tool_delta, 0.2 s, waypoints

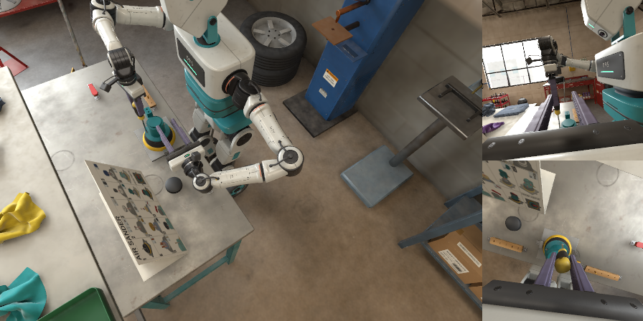R -331 962 721, 0 100 0, -69 0 72, 33. L -196 896 600, -56 -6 83, 83 0 56, 48. Base. Camera 1203, 7 88 46, 100 -8 0

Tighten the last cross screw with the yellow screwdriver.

R500499502500500555467 L500500500 B500500500
